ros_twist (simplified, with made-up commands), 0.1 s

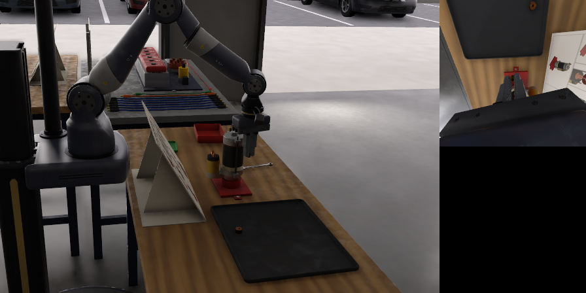R 536 -134 187, 0 0 -100, -97 -23 0, 9. Base. Camera 40 -1538 783, 26 90 -36, 97 -26 4

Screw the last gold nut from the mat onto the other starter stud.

twist: {linear: {x: -0.015, y: 0.120, z: 0.113}, angular: {x: 0.03, y: -0.04, z: 1.62}}
gripper: {position: 0.000}
cmd_vel: {linear: {x: 0.000, y: 0.000}, angular: {z: 0.00}}
